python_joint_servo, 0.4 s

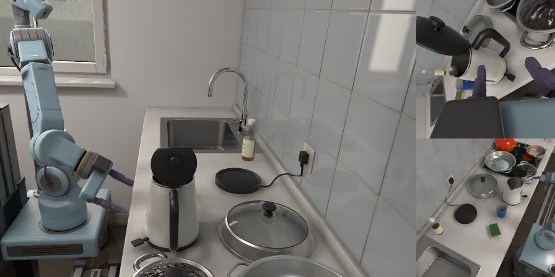R joints 12 -5 -59 137 66 59 -108, 306 -283 220, 88 -9 -47, -34 -80 -50, 63. Torso joints 500. Base. Camera 390 -1032 633, 14 92 -36, 99 -12 5
arm.servo_j([0.209, -0.096, -1.025, 2.395, 1.143, 1.028, -1.880])
arm.gripper.move(0.063)
torso.move(0.500)
base.move(0.000, 0.000, 0.000)

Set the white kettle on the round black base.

arm.servo_j([0.427, 0.113, -0.887, 2.496, 1.345, 1.294, -2.237])
